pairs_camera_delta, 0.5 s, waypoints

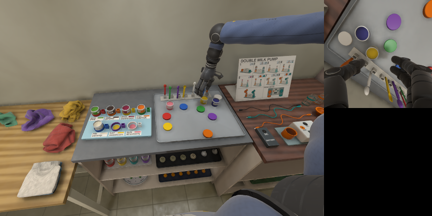R 279 -116 937, -1 69 72, -72 50 -48, 70, tips 0 -47 177, 15 45 178, -15 46 178. Base. Head -15 46. Camera 720, 0 -69 -72

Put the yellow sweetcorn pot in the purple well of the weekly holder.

position x=+25 y=+20 z=+33 rotation rx=+0.4 ry=+0.9 rz=+0.2 grip=+1 middle middle_x=+0 middle_y=+0 middle_z=+0 | base forward=+0 left=+0 turn_left=+0.0
